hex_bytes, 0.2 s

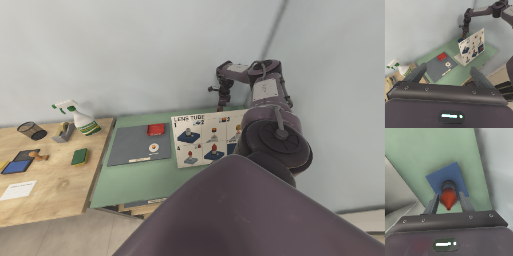R 193 602 660, 0 100 0, 20 0 98, 49. L -402 143 116, 43 57 70, 82 7 -57, 110. Base. Head -50 51. Camera 707, 0 77 63, 100 0 0

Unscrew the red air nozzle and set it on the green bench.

8008008008008008008247FE8017FB800800800000800800800800800
